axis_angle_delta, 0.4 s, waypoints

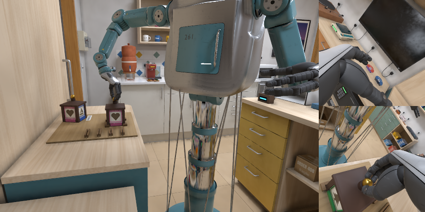R 208 -435 157, 1 0 -100, 9 100 0, 16, tips 15 31 124, 24 61 125, 6 61 124. L 327 307 326, 29 -95 -15, -94 -31 16, 96, tips 15 12 123, 21 -106 124, 4 -106 125. Base. Camera 834 395 375, -75 -62 -25, -64 77 1

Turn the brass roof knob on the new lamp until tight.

right position: 0.0 -0.2 -0.3; rotation: -0.03 -0.03 -1.00 8.4; gripper: 0.1; thumb: 0.2 1.2 -0.3; index: -0.1 -0.6 -0.2; middle: 0.0 -0.4 -0.1
left position: 0.1 0.0 0.0
